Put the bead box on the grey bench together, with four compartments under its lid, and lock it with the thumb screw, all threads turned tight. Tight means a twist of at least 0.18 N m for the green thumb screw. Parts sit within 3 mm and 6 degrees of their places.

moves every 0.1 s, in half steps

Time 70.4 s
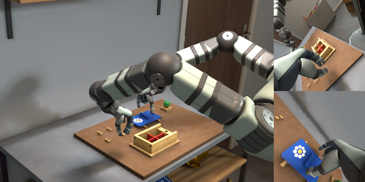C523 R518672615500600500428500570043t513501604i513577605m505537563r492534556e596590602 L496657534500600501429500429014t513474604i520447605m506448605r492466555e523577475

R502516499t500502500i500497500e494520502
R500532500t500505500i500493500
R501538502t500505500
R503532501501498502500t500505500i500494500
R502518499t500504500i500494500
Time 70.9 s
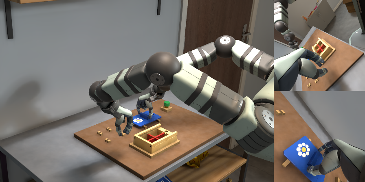C523 R518680615500600500428500569034t513507604i513569605m505537563r492534556e595595603 L496657535500600501429500429014t513474604i520447605m506448605r492466555e523577475

R504506498t500504500i500494500
Rt500504500i500495500
Rt500501500i500499500
Rt500507500i500493500m500500499r500500499
Rt501514499i501487498m500500497r500500497
Rt501518498i501483497
R502496499i502484497m500500497r500500497
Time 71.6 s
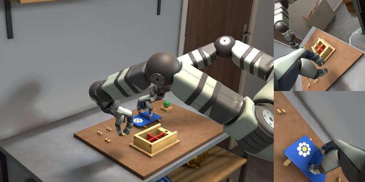C523 R518680615500600500428500569029t513509605i513565605m505537560r492534553e595596603 L496657534500600501429500429014t513474604i520447605m506448605r492466555e523577475

R502482499t501519497i502482496m500500497
R506462498r500500498
R518442491m500500497r500500498
R534434482
R558450467m500500498r500500498
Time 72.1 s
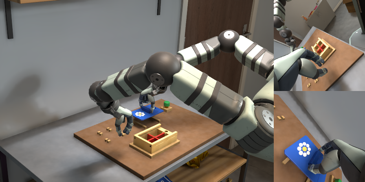C523 R521670613499600500428499569028t513510604i513565605m505537556r492534550e599588604 L496657534500600501429500429014t513474604i520447605m506448605r492466555e523577475

R579474455m500500498r500501498
R589490448e541478520
R588496446e535484518
R588500446m500501498r500501499
R588502446
